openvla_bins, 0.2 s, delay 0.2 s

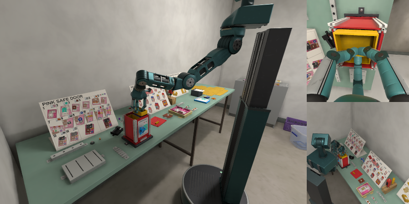R -95 55 874, -8 91 42, 30 42 -86, 0, tips 0 -7 152, 6 3 152, -9 5 153. Base. Camera 559, 1 -94 -35

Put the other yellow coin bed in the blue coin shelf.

128 131 129 128 128 128 0 128 128 128 128 128 128 128 128 128 128 128 128
